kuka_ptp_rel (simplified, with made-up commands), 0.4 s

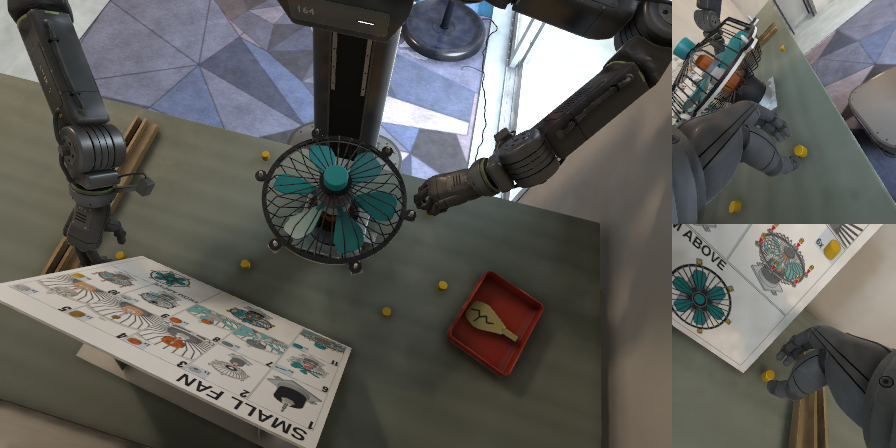R joints 102 47 -124 89 60 -45 72, 625 -280 40, 0 0 -100, 98 -18 0, 29, tips 13 19 104, 20 60 105, 5 60 105, -9 34 55, -18 33 50. L joints 106 83 -125 121 112 -47 -54, 378 264 41, 0 0 -100, -22 97 0, 28, tips 12 -19 104, 20 -60 105, 5 -60 105, -8 -34 55, -18 -33 50. Torso joints 645. Base. Camera 793 144 732, -42 -7 -90, -25 97 4

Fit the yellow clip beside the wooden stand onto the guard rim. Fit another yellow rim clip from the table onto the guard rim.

R: PTP_REL {A1 -2.77, A2 -0.66, A3 0.08, A4 -1.37, A5 -2.46, A6 1.53, A7 1.81}
R: GRIP(28.6)
L: PTP_REL {A1 -4.35, A2 -1.30, A3 0.38, A4 -1.38, A5 -0.48, A6 3.28, A7 -1.82}
L: GRIP(28.2)
